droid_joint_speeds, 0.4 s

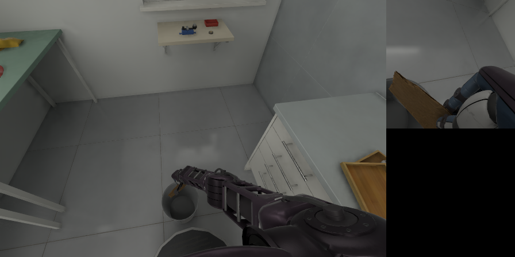R joints 32 1 -75 23 49 -18 2, 431 -35 515, -18 -11 -98, 84 50 -21, 0, tips 12 31 105, 17 43 106, 2 40 106, -10 38 102, -23 40 92. Torso joints 664. Base. Head -16 52. Camera 123 -22 1378, 59 -17 -79, -27 -96 0

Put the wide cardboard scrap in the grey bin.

[-0.02, 0.09, 0.00, 0.19, -0.21, -0.08, 0.23, 0.48, 0.000, -0.069, -0.002, -0.002, 0.067, -0.001, -0.003, 0.065, 0.002, -0.003, 0.076, 0.002, -0.003, 0.065, 0.002, 0.000, 0.000, 0.000, 0.000, 0.00, 0.00]
